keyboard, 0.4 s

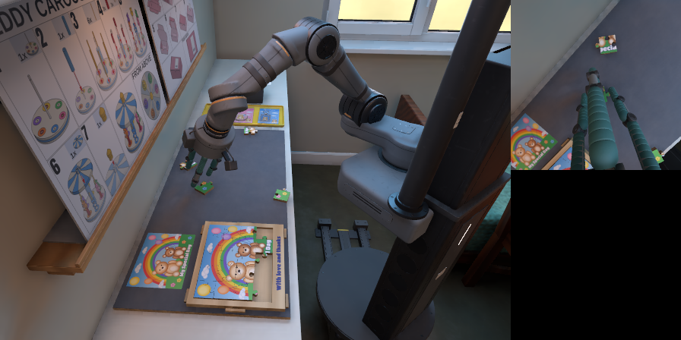R -162 577 726, -35 90 26, 16 -22 96, 56. Base. Camera 633, 0 61 79, 100 -1 0

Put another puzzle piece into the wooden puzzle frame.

> a28 f3 w69 i3 e4 j4
